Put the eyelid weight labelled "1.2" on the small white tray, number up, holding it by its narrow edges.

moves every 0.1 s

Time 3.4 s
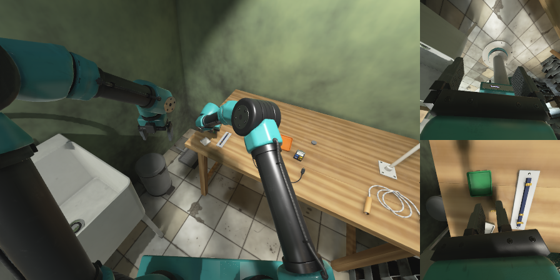C546 R504673435511594533595500469023 L446618369501600500600499498094

R500504498500500500496
R501509497
R501513497
R500516497500499500500
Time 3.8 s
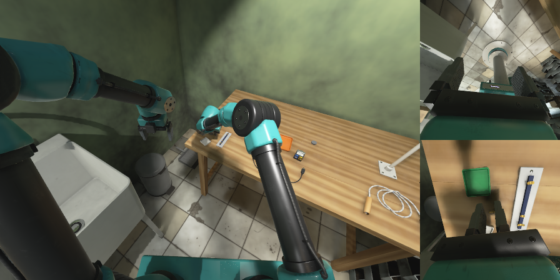C546 R505677434511594532595500469020 L446618369501600500600499498094

R500515498
R501511500
R500507501
R500505500
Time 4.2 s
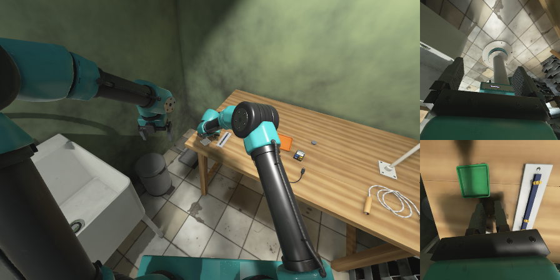C546 R505682434510594533595500470020 L446618369501600500600499498094

hold
hold
R500501500500500500497
hold
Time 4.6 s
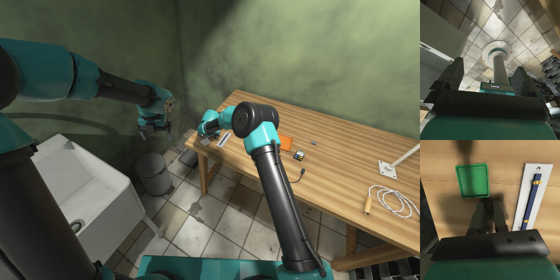C546 R505682434510594533595500470017 L446618369501600500600499498094

R500501500500500500497
hold
R500501500500500500497
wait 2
R500501501500500500496
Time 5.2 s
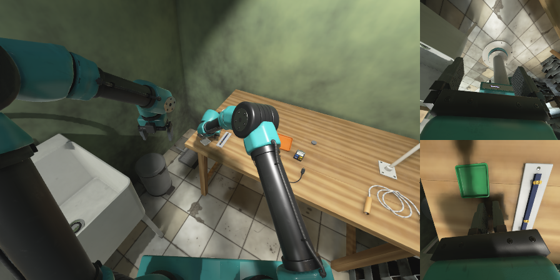C546 R505682434511594533595500470013 L446618369501600500600499498094

R500501501500500500509
R500501500
hold
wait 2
R500498500
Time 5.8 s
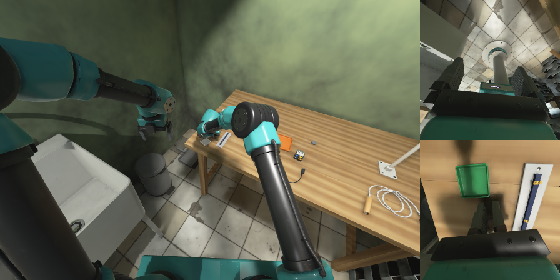C546 R505682434511594533595500470014 L446618369501600500600499498094

R500494500500501500500
R500488500500504500500
R498483498500508500500
R492482493500512500500
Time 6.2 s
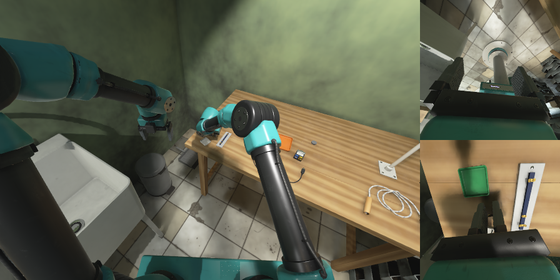C546 R505677434512594532593500464014 L446618369501600500600499498094

R485485487500515500500
R481493484500517500500
R480499483500518500500
R483505486500517500500
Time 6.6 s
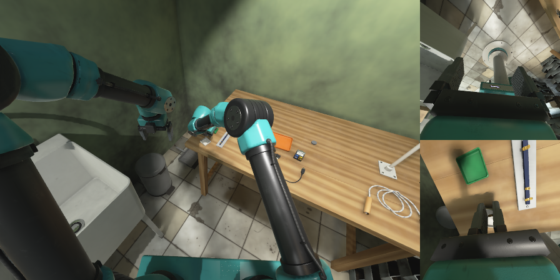C546 R497674427520594528581500442014 L446618369501600500600499498094

R488507490500516500500
R494507494500514500500
R497505497500510500500
R499503499500505500500
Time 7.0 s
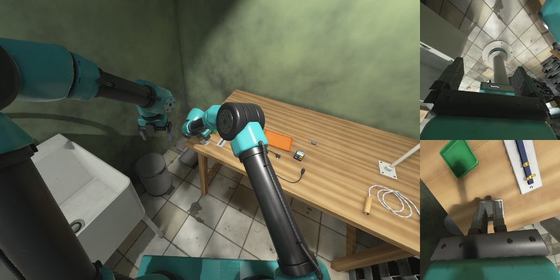C546 R494676424526594523568500426014 L446618369501600500600499498094

hold
hold
hold
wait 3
R501504500499500501500
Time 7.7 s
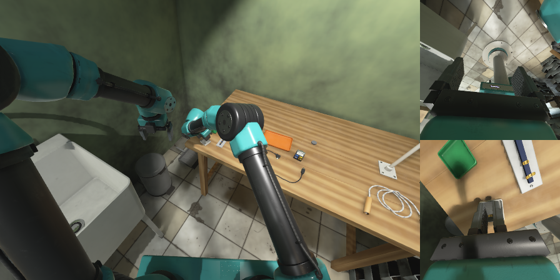C546 R494677424526594523567500426014 L446618369501600500600499498094

R501509499
R500510499
R499509499
R500506500
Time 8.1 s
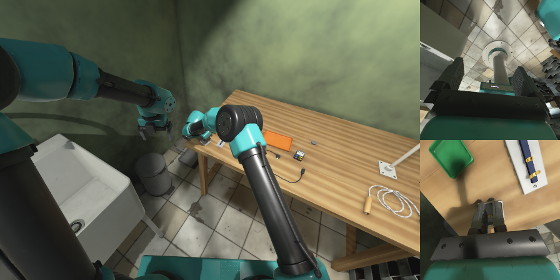C546 R494681424525594522567500426014 L446618369501600500600499498094

R500504500
hold
hold
hold
R500500500500500500510
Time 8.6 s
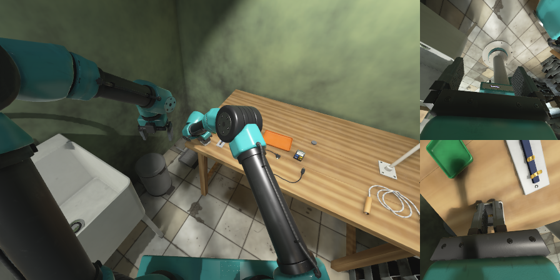C546 R494681424525594522567500426014 L446618369501600500600499498094

R500500500500500500504
hold
hold
R500498500
